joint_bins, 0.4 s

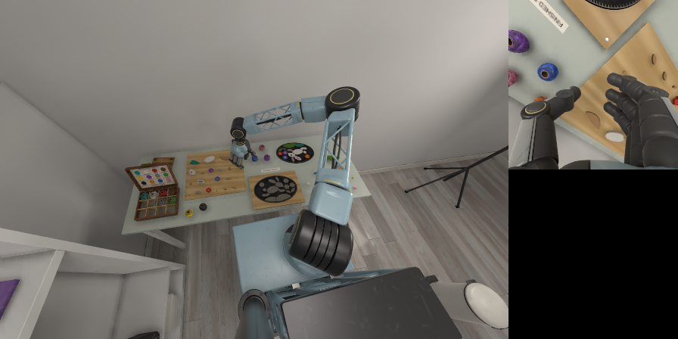R joints 36 79 68 111 -87 66 -57, 650 136 102, 0 1 -100, -63 77 1, 44, tips 0 -35 176, 30 32 178, 0 33 178, -30 32 178. Torso joints 709. Base. Head -12 57. Camera 9 189 987, 53 -11 -84, -20 -98 0

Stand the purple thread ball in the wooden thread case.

156 126 127 120 133 127 91 74 128 128 128 128 128 128 128 128 128 128 128 128 127 128 128 128 128 128
